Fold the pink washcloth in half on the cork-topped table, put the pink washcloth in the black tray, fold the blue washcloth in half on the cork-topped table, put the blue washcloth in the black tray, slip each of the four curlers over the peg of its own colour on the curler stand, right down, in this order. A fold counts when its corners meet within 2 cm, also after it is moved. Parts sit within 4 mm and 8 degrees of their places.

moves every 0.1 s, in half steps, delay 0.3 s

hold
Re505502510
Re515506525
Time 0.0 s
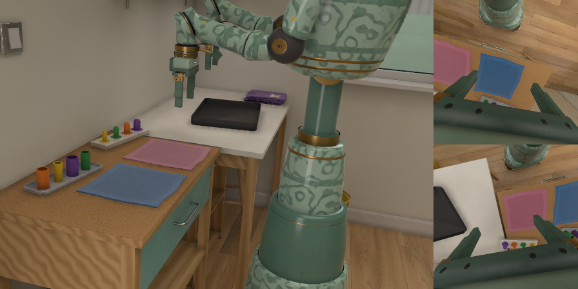C518 R498564680500600500478500403110e558521642 L479574574501600500478500403110e541524538

Re520508533
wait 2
R501498498
hold
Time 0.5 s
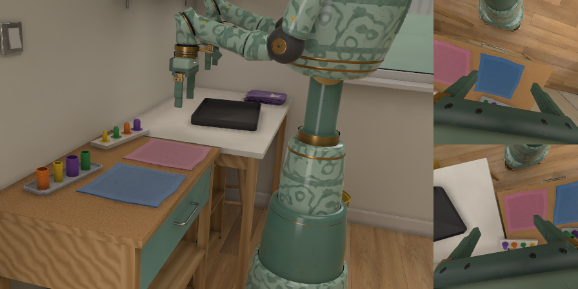C518 R498564681501600500478500403110e560522646 L479574574501600499478500403110e541524538

hold
hold
B503496494
B509486480
B515475464
B518468454
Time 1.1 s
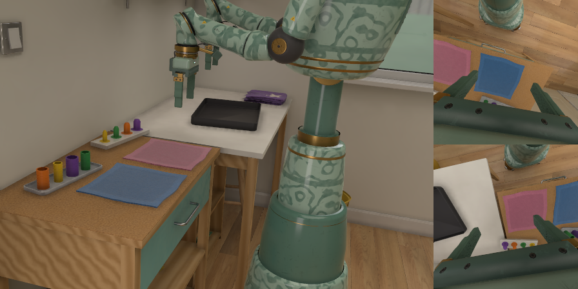C518 R498564681500600500478500403110e560522647 L479574574501600500478500403110e541524538

B518467454
B515473462
B509484478
hold
hold
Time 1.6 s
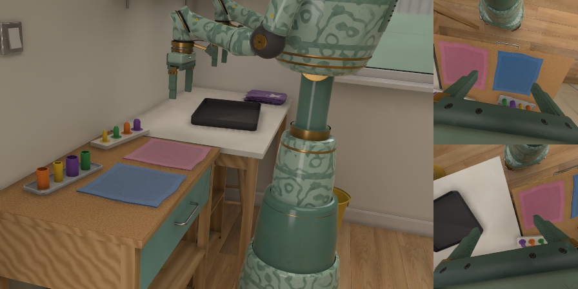C518 R507565706501600500465500406110e565522663 L475575602501600499465500406110e532524558

hold
hold
hold
L501498502
hold
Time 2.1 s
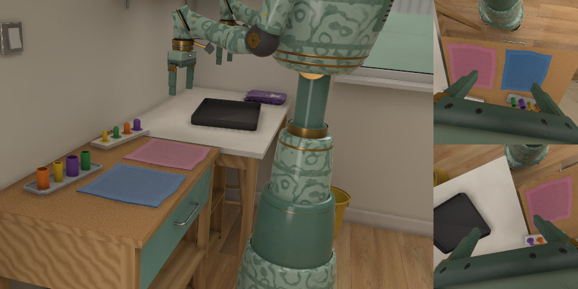C518 R511564711500600500462500408110e567522668 L475574609501600500462500408110e530524564

hold
hold
hold
R499492496500508500500 L503488503500508500500
R496482486499518502497 L505478506499518502497
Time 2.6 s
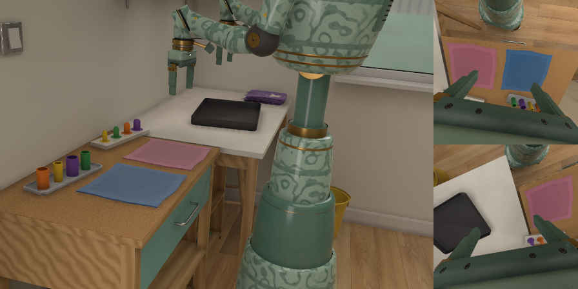C518 R511564712500600500462500408110e567522668 L475574610501600500462500408110e530524565

R494472477499526502500 L506468508499526502500
R493466475499532502494 L508458509499530502494
R491462474499534502500 L509454511499534502500
R491462474498534501495e494498492 L509454513498536501495e494496507
R491464474498536501500e493498494 L507454512498536501500e490496507
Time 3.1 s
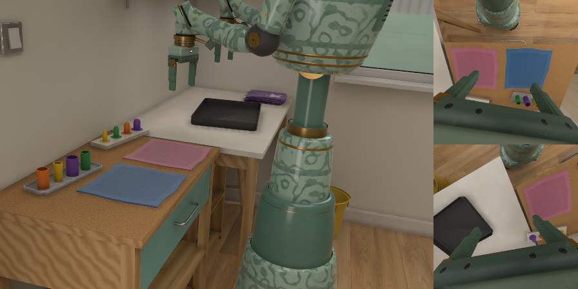C518 R510561709500600500451499413107e566522666 L475570611500600499451499413107e530524565

R490466476499534502500e495498496 L507458510499532502500e492496506
R494478484499520502500e509502517 L505474506499520502500
Re524506540 L502492501
Re527506550
R502500501498500499494e525502549 L501498502500500500494
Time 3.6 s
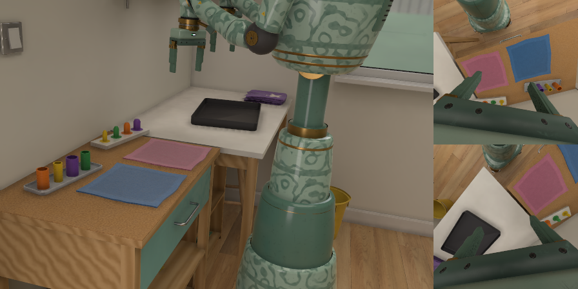C518 R508552703498600499427498431096e564521663 L477559614498600499428498431096e529523568

R496488491498512499500e525496557 L503484505500512500500e493498502
R492472479499526502500e529488586 L506466508500526500500e489496503
R497478482499522502500e524486574 L505472506500522500500e472496488
R502492492 L503486505e451494463
L501498502500502500500e434488447
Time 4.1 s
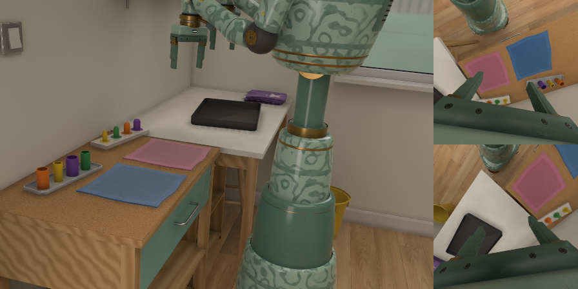C518 R507549701497600499421498438090e570522676 L478555615497600499421497438090e529523568

R499498498 Le427478443
L500500500e423470444
Le423462450
Le425456457
L502500501e428450462
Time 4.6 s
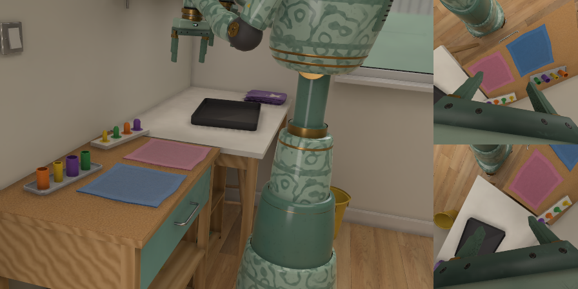C518 R507546699496600500416497446090e573520685 L478552616496600499416496447090e515520559

Le432446470
R498490493500508500494e501494519 L501488502502508501494e445450482
R494474484499522502500e502482542 L506470508500524500500
R495472480498528501495e502480544 L509458511500534500495
R498484487498518501500e499488525 L511454514499536502500
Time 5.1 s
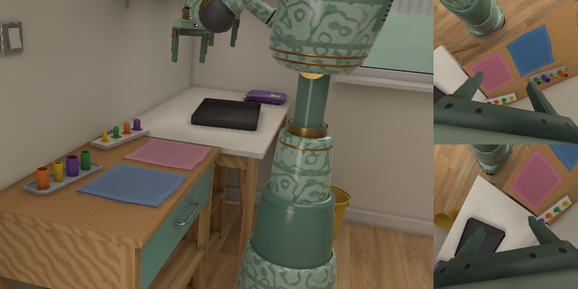C518 R507546699496600499416497446090e573520685 L479552616496600498416496446090e496508548

R499494496e500496508 L507464510499528502500
R499498498500502500500e498500501 L503482505
Re498500499
hold
R502498501
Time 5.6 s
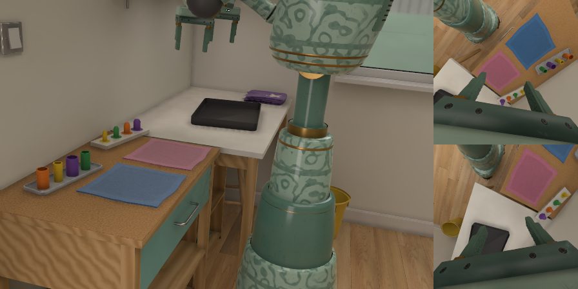C518 R506542696495600499408495460079e573517693 L480542619495600499405495470079e489501549

L504496501500504500500
L505486504500510500500
L505474506499518502496
L506466508499526502500
L508462509499530502494
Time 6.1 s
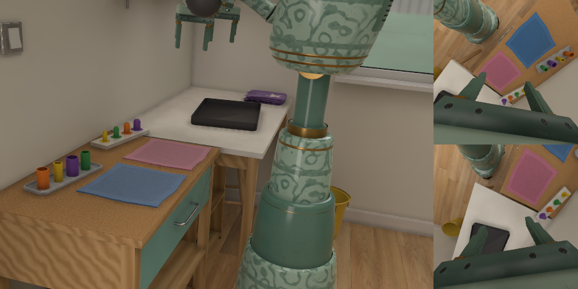C518 R506541696495600500408496461079e573517693 L480542619495600500404495472079e489500549

L509458511499532502500
L509458511499532502494
L509458511499532502500
L508460509499532502493e487478515
L508462509499530502500e487476515
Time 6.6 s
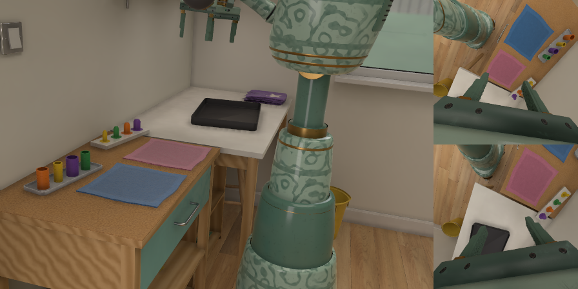C518 R506541696496600500408496461079e573517693 L482533621494600501400494495069e485495551

L508468509499526502492e486472513
L507476506499518502500e489478509
L503484503500510500500
hold
hold
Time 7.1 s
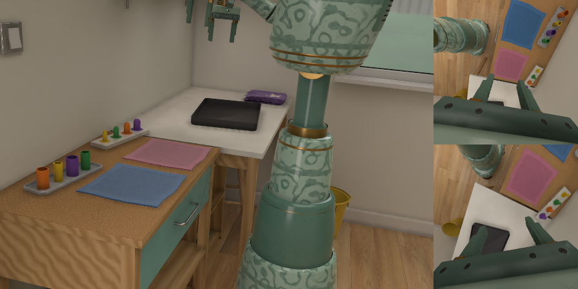C518 R505541696495600500408496461079e573517693 L484522624492600502403492524048e481488555

L500500500500500500500
hold
R500502500
R500508500e499510498 L500508500e488486497
R501518498e500518500 L501518498e479480494
R501526498e501528504 L501528498e481490494
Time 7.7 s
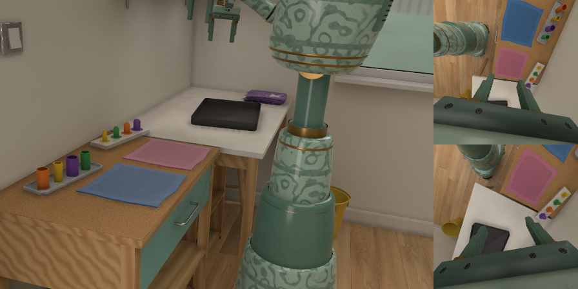C518 R506541696495600500408496461079e573517693 L484520625493600503404492529048e480487555

R500534500e499536504 L500534500e484502497
R500544500e501544498 L502542501e486510498
R502552501e501548488 L502550499e488518497
R502552501e500548485 L501552498e492522498
R500544500e500544494 L501544498e492524500
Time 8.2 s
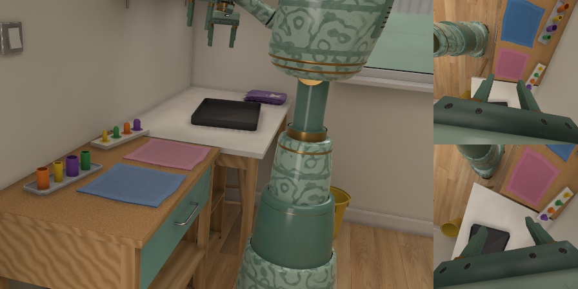C518 R505547695496600500408496461079e573523693 L484526625492600503404492528048e476485554

R500540500e500542500 L500540500e494524500
R500540500e500542500 L500540500e493526502
R500540500e501542504 L500538500498502499500e493526502
R500540500e501542504 L502538501e493526502
R502544501e500544500 L502542499500500500500e494530500
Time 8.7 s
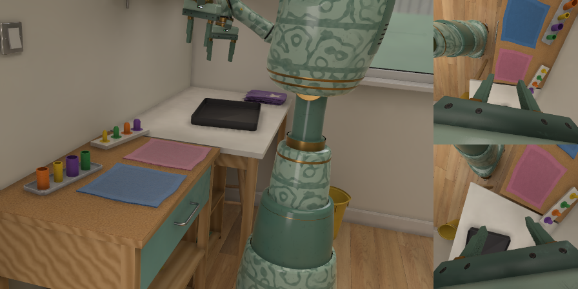C518 R505561696496600500408496460079e573536691 L484539625492600503404492528048e474491553

R502546499e501546496 L501544498e494530500
R501544498e499544502 L500542500e494530500
R500544500498500499500e498542501 L500540500e493530502
R500544500e497542503 L502538501e493530502
R500546500499500498500e499542504 L502540501e493530502
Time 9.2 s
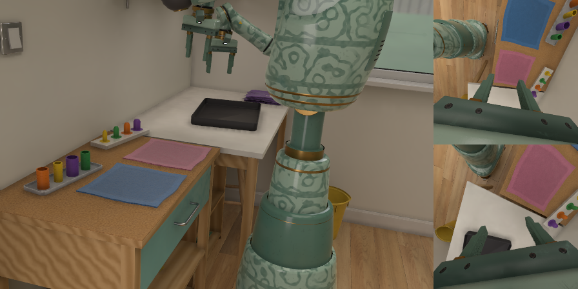C518 R506573696496600499408496460079e573548690 L484551625493600502404492529048e472499553

R500546500e498542501 L501542498e493530502
R502546501e499544498 L501542498e493530502
R502546499e500544500 L500540500e493530502
R501548498501500498500e498544499 L500540500e493530502
R500548500499500498500e496544499 L502542501e493528502
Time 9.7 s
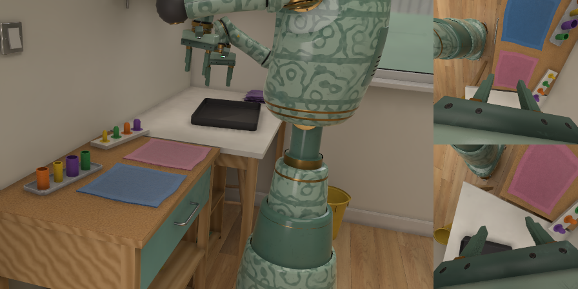C518 R505585696497600499408497461079e573559691 L484562625492600502404492529048e470507554

R500546500499500498500e498542501 L501540498e491528504
R502546499e499542504 L501538498e491528504
R502546499499500498500e499542504 L502538499e491526504
R502544501e498542506 L502536501e490522505
R500536500e497538516 L500528500e490516505
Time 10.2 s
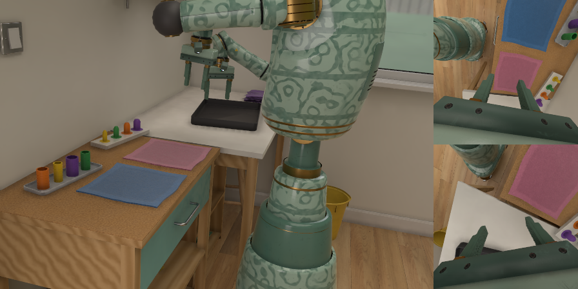C518 R505599696499600498408498461079e573572691 L484574625493600502404492528048e468515555

R500524500e497526516 L501520498e493508504
R500512500e498512506 L502510501e495496503
R501502498500500500500e499502498 Le499492504
R502500499e499500496 L501500498
hold
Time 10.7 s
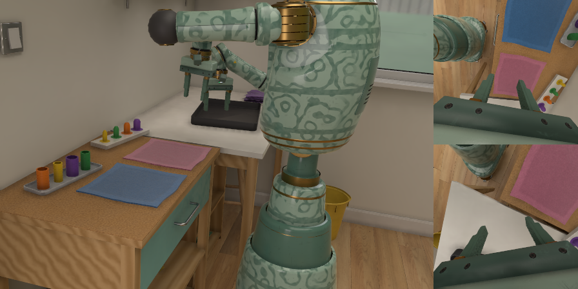C518 R506609696500600497408499461079e572582694 L484582625493600502404492528048e465520556

R500502500
hold
L502500501
R499500502502498501500
R498500506506494500500
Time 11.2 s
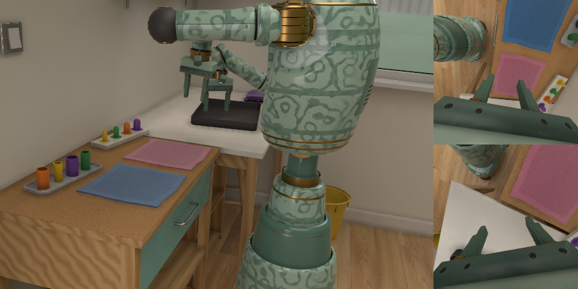C518 R506609696500600497408499461079e572582693 L484583625493600503404492528048e465519556

R495500511510488501500
R491498516513484504500
R488496519519480506500e499500502
R483496522524476505500e498498506
R478492525527472506500e497498503
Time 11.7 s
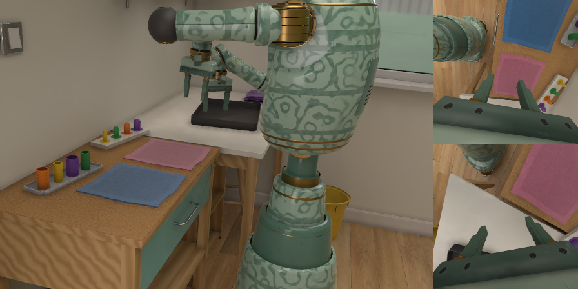C518 R505610697500600502410500456079e572582694 L484583625493600502404492528048e465519556

R473488528531466507500e498498501
R468484530536462506500e498498501
R461478528540458507500e497498503
R453470524541454508500e497498503
R444460519545452509500e497498503
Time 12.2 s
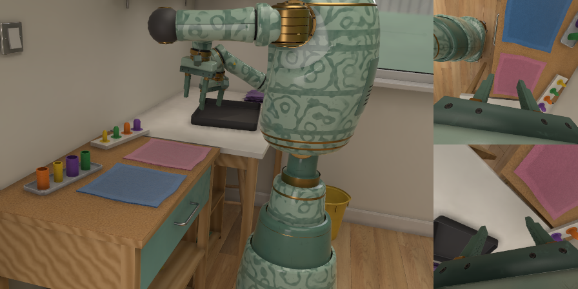C518 R498607704489596526426510434079e571582694 L484583625493600503404492528048e465519556

R438452511549448510500e498498501
R431444501553444511500e499498502
R427438485556442514500e499498504
R424430467558438515500e499498504
R423424450562436516500
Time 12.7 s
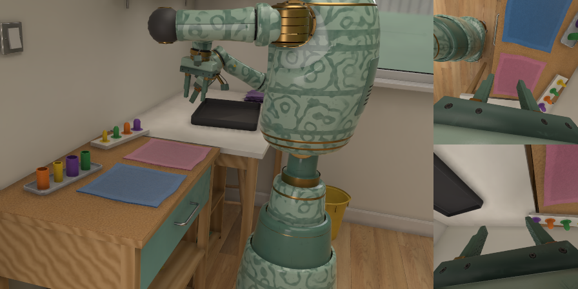C518 R483597709463577553459538417079e570581695 L484583625493600502404492528048e465519556

R426420432564434517500
R433418416568434518500
R443420396569432520500e501496511
R456424374570432523500e502496509
R474432355570430525500e501494511
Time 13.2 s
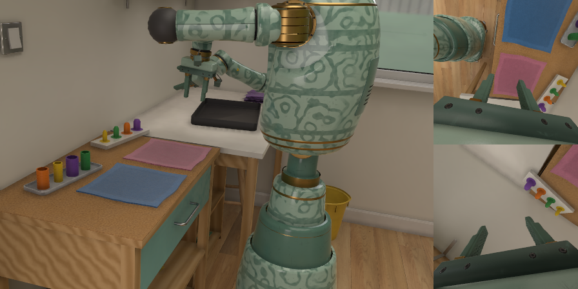C518 R463577696422536551496578438079e569580697 L484583625493600502404492528048e465519556

R495442340571428527500e502492515
R513454341573430530500e503490520
R516470388585440531500e504478537
R513490448597454531500e506464556
R516510482605458533500e508454565
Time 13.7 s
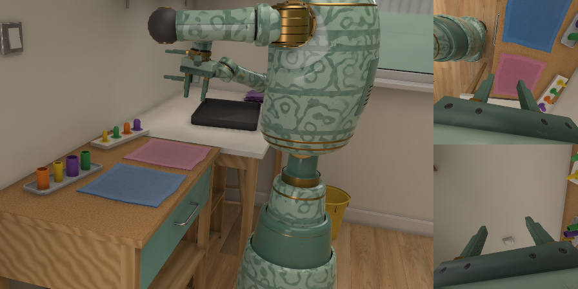C518 R456559659400495501495600499079e568578699 L484583625493600502404492528048e465519556

R523530494604458530500e513452562
R532546505602458528500
R541560518600456527500
R546572534597454524500e519452549
R552580551592454521500e520450545
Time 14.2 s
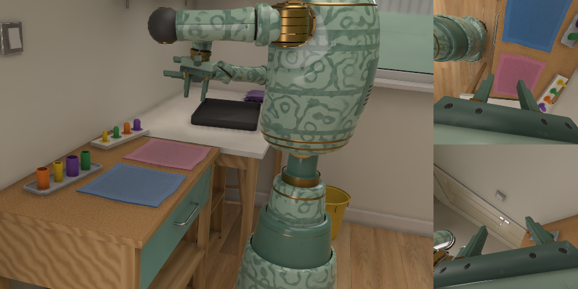C518 R462561647414490450454558567079e569569713 L484583625493600502404492528048e465519556

R562578560590450520500e519448543
R570548518589434539500e502458530
R575518470588414561500e481470513
R576508456585402573500e471476506
R574512469579398573500
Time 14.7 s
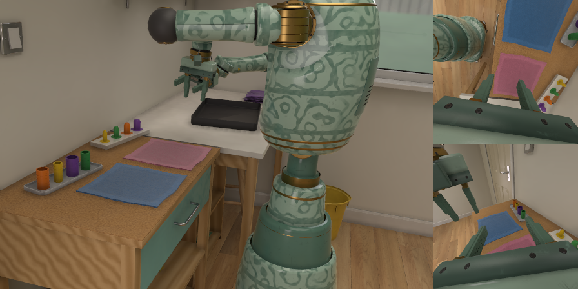C518 R476581658442530424418481554079e574556726 L484583625493600502404492528048e465519556

R567516491573398571500
R559518511566400565500
R549516525562402560500
R537512536558404552500
R527510543554408545500
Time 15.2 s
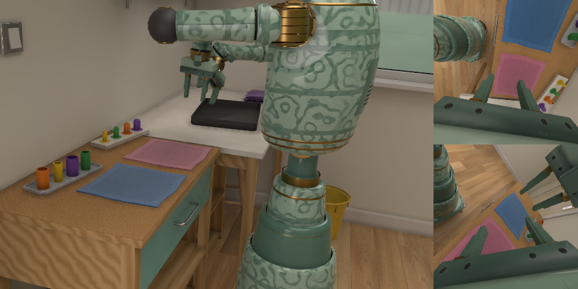C518 R495585651484564425455427448079e568549728 L484583625493600502404492528048e465519556

R516506551549414539500e479484500
R510500553546420534500e482488499
R504494551542428527500e484486499
R498490549539432522500e484484499
R495488546536440519500e485486500
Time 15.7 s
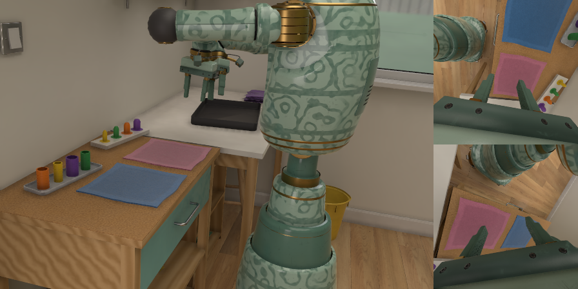C518 R503588663500591459546464419079e562543729 L484583625493600502404492528048e465519556

R494488540531450513500e487488500
R494486536528458510500e489488501
R493486529523464507500e492490500
R493488523519472506500
R495490517513482504500
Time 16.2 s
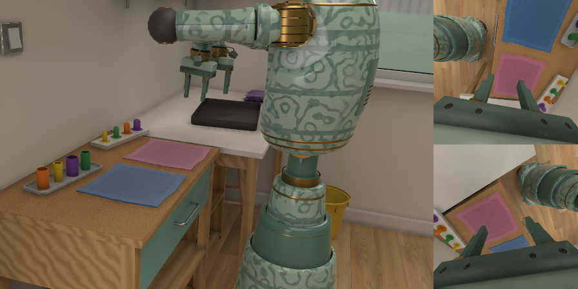C518 R502585676496599490588499452079e559540729 L484583625493600502404492528048e465519556

R497494510508488502500
hold
hold
hold
hold
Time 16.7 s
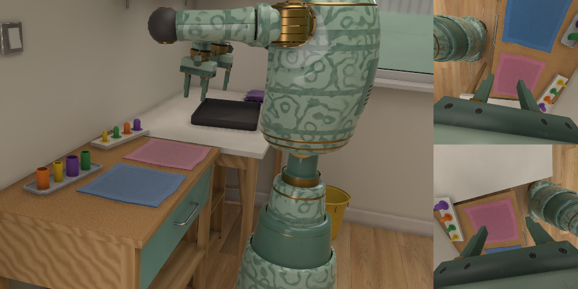C518 R500583681493600502596508472079e557538729 L484583625493600502404492528048e465519556

R502500501 L500500500
R502508501e499500504 L500508500e498500501
R500518500e494504507 L501518498e494504505
R500528500e493512508 L501528498e493514504
R500538500e493520508 L500538500e492524506
R500548500e493528508 L500548500e491532508
R500552500e491534508 L500552500e491538508
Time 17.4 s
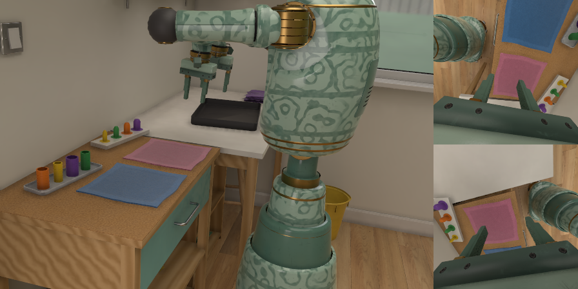C518 R501585681493600502596508471079e557538729 L484585625493600502404492528048e465519556

R501550498e491538508 L502550501499500498500e490538507
R501544498e491538508 L502546501e490538507
R502542501e491536508 L501542498e490536505
R502542501501500498500e491536508 L501542498e488536505
R500542500e491538508 L500542500e490536505
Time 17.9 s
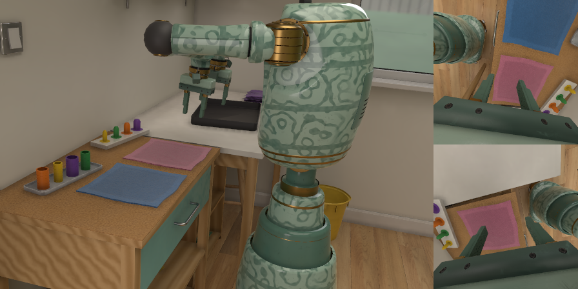C518 R500598680493600502596508471079e555546732 L484598625493600502404493528048e462528558

R501540498e491536508 L500540500e490534507
R501536498e491534508 L500536500e488532507
R502538501e491534508 L501538498e488532507
R500540500e493536508 L501540498e488534507
R500538500e491534508 L500536500e488532507
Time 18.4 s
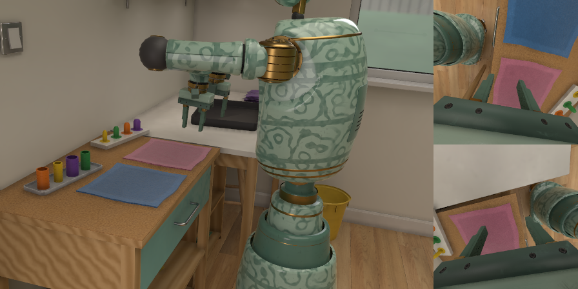C518 R500609681493600502596507471079e552556734 L484609625494600502404493528048e459538560

R500536500e491534510 L502536501e487532509
R502538501e491536510 L502540499e486534511
R502540499e491536510 L501540498e486532511
R501540498e489534509 L500540500e486530511
R501538498e489534509 L502538501e486530511
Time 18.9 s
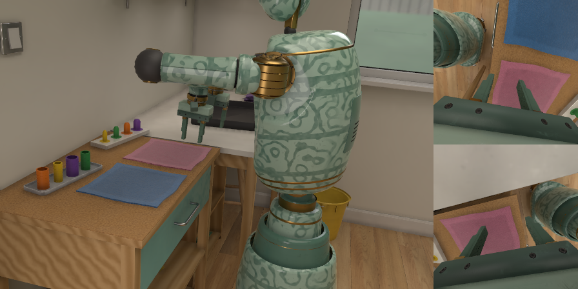C518 R500621681493600502596507472079e550566736 L484620625494600502404493528048e456547562

R500534500e489532509 L502534499e486526513
R500528500e488528511 L501528498e486520511
R502518499499500502500e489518509 L501518498499500502500e491508510
Re494504507 Le496496507
hold
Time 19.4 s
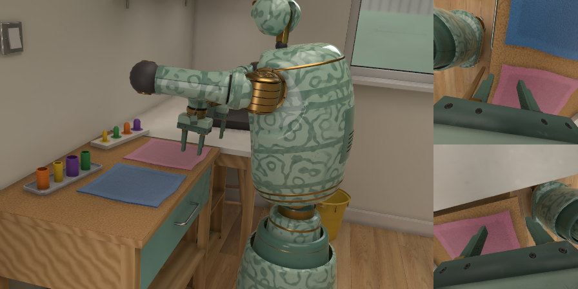C518 R501631680493600502596507471079e547576738 L484630625494600502404493528048e452556564

hold
hold
hold
R496522501 L497524503502500501500
R494544500502500501479 L496546505
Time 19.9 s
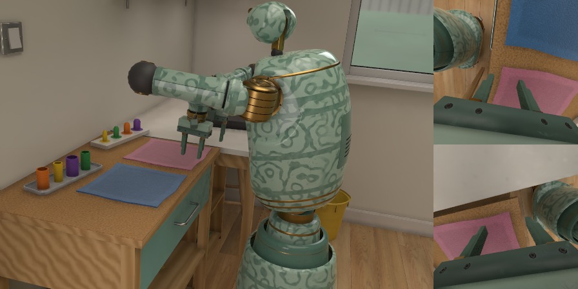C518 R501633680492600502596508471079e545577740 L484633624493600502404492528048e451556566

R494552500 L497552503
R496546499500500500478 L498544501500502500500
R499536498 L500536500
R500526500 L500528500
R500520500 L500516500
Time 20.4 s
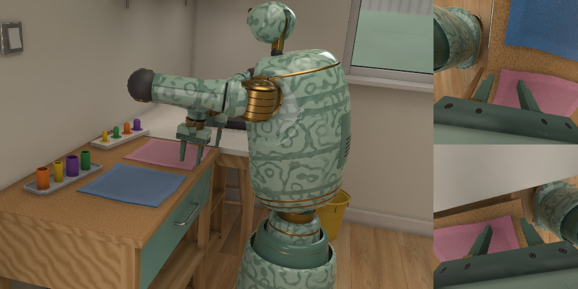C518 R499641681493600503595508471058e545582738 L483641625493600502404492528048e451562567

hold
hold
R496514501 L496512501
R491508504501500502489 L491510504501500502489
R486506504 L486508504
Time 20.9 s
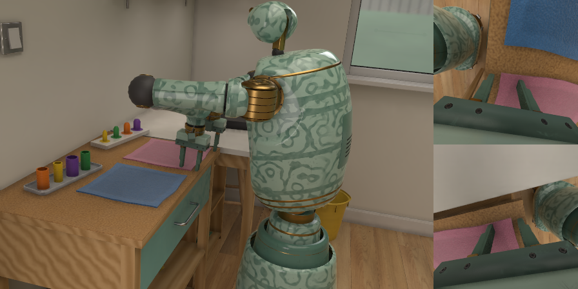C518 R499645680494600502596507471048e545584738 L483645625493600502405493529047e451566567

R484506504501500502490 L479508506503498505485
R482506505 L477508508
R486506504499500502490 L482508505501500502490
R486506506499500502490 L479508506
R486506504500500500492 L484506506499500502492
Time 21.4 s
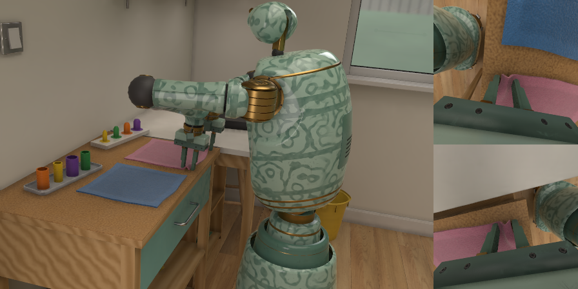C518 R498645681493600503596507472027e544584737 L482645626493600502405493529026e451566567

R486506504500500500492 L486506504499498502492
R493506502 L491506502
R495504503
R495500503 L493500502
R490482505 L487484502
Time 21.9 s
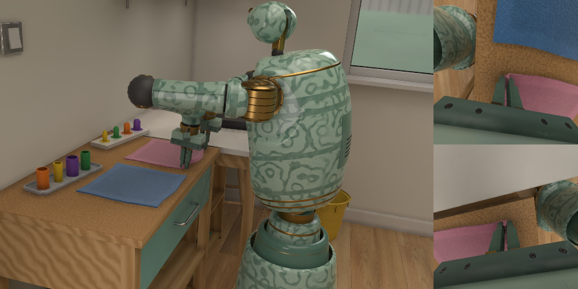C518 R495645682493600503596508472007e543584737 L479645627492600502405492529006e451566566

R482462505 L482462505
R473442507501500498495 L475440507501500498500
R463432512 L463432512
R447438518499500496500 L445440517497500495500
R433450522498502493500 L433452522496500493500
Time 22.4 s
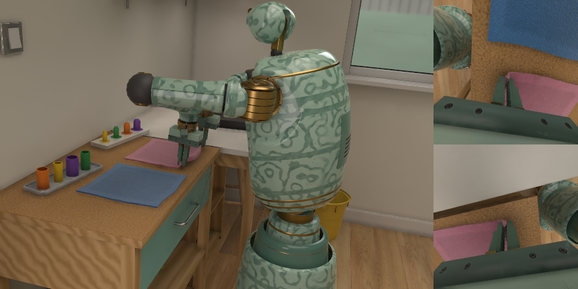C518 R492641683492600502596508472007e542582737 L476642627492600502404492528006e450563565

R424464524496502491500 L426464526496500493500
R422478523498500493500 L425478528498500493500
R424500526499500496500 L427500529
R431520523 L431520523
R446526520 L444526519500500500495
